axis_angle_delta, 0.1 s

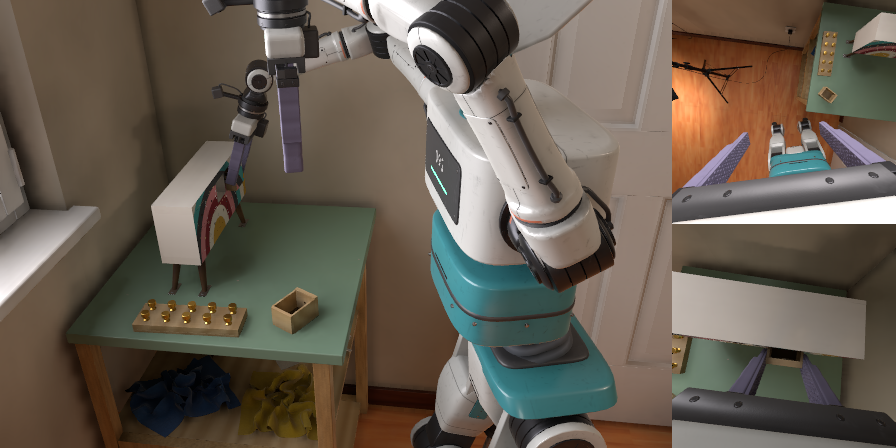R 503 -583 954, 31 -8 -95, -27 -96 0, 57. L 372 28 1275, 0 0 -100, 0 -100 0, 128. Base. Camera 386 891 1630, -7 -87 -49, -99 10 -4

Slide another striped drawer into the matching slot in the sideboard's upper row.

right position: 0.0 0.0 0.0; rotation: -0.86 -0.51 0.01 0.1; gripper: 7.0
left position: 0.0 0.0 0.0
base: 0.0 0.0 0.0
